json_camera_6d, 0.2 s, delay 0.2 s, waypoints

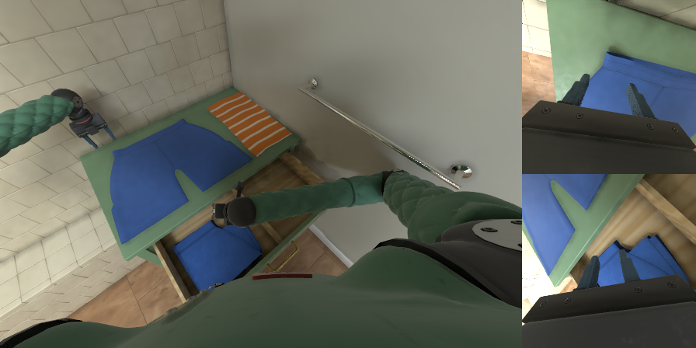R -147 139 758, -45 15 88, 89 9 44, 36. L -707 -148 907, 0 56 83, 76 -54 36, 67. Base. Camera 1604, 0 -56 -83
{"right": {"position": [-0.147, 0.139, 0.758], "rotation": [0.014, -0.984, 0.180, 0.891, 0.094, 0.444], "gripper": 0.036}, "left": {"position": [-0.707, -0.148, 0.907], "rotation": [-0.652, -0.631, 0.422, 0.759, -0.542, 0.362], "gripper": 0.067}, "base": [0.000, 0.000, 0.000]}

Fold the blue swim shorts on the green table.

{"right": {"position": [-0.261, 0.149, 0.730], "rotation": [-0.301, -0.909, 0.290, 0.919, -0.195, 0.344], "gripper": 0.036}, "left": {"position": [-0.707, -0.144, 0.928], "rotation": [-0.644, -0.631, 0.432, 0.765, -0.537, 0.355], "gripper": 0.037}, "base": [0.000, 0.000, -0.001]}
